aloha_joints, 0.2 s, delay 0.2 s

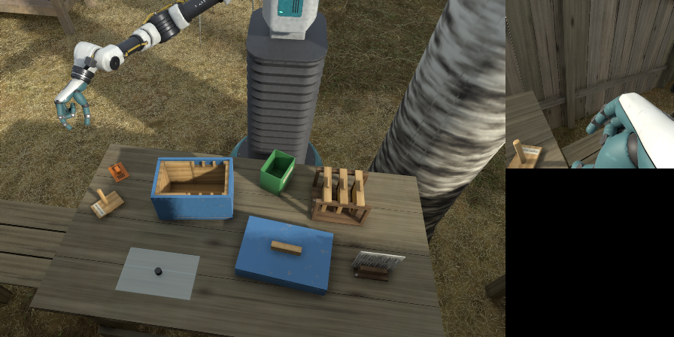R joints 24 59 72 51 -46 46, 552 -655 221, 53 26 -81, 62 -77 15, 24, tips 15 20 125, 15 74 125, 6 44 74, -10 40 66, -22 39 60. Torso joints 363. Base. Camera 1286 -31 1037, -60 -5 -80, -9 100 1
[0.424, 1.024, 1.253, 0.894, -0.803, 0.798, 0.25, 0.015, 0.020, 0.125, 0.015, 0.074, 0.125, 0.006, 0.044, 0.074, -0.010, 0.040, 0.066, -0.022, 0.039, 0.060, 0.363, 0.000, 0.000, 0.000]

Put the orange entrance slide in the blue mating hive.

[0.392, 0.868, 1.162, 0.892, -0.729, 0.724, 0.25, 0.015, 0.019, 0.124, 0.015, 0.073, 0.125, 0.006, 0.044, 0.074, -0.010, 0.040, 0.066, -0.021, 0.039, 0.060, 0.363, 0.000, 0.000, 0.000]
